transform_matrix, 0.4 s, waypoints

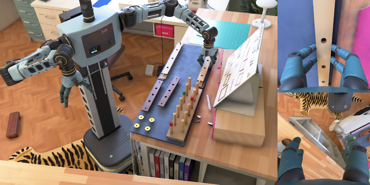R 401 -301 1218, 0 0 -100, 0 100 0, 112, tips 19 -66 131, 19 66 131, -19 66 131, -19 -66 131. L 432 539 953, -1 -1 -100, 88 48 -1, 29, tips 19 23 130, 19 -23 131, -19 -23 131, -19 23 131. Base. Camera 1314 -574 2049, -61 40 -69, 62 78 -9
right matrix: -1.000 0.000 -0.003 0.401 0.000 1.000 -0.001 -0.301 0.003 -0.001 -1.000 1.218; gripper: 0.112; thumb: 0.019 -0.066 0.131; index: 0.019 0.066 0.131; middle: -0.019 0.066 0.131; ring: -0.019 -0.066 0.131
left matrix: -0.482 0.876 -0.006 0.432 0.876 0.482 -0.009 0.539 -0.005 -0.009 -1.000 0.953; gripper: 0.029; thumb: 0.019 0.023 0.130; index: 0.019 -0.023 0.131; middle: -0.019 -0.023 0.131; ring: -0.019 0.023 0.131
base: 0.000 0.000 0.000

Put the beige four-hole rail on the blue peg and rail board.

right matrix: -1.000 0.000 -0.003 0.401 0.000 1.000 0.000 -0.300 0.003 0.000 -1.000 1.218
left matrix: -0.482 0.876 -0.006 0.434 0.876 0.482 -0.011 0.540 -0.007 -0.011 -1.000 0.953; gripper: 0.016; thumb: 0.019 0.021 0.130; index: 0.019 -0.019 0.130; middle: -0.019 -0.019 0.130; ring: -0.019 0.019 0.130
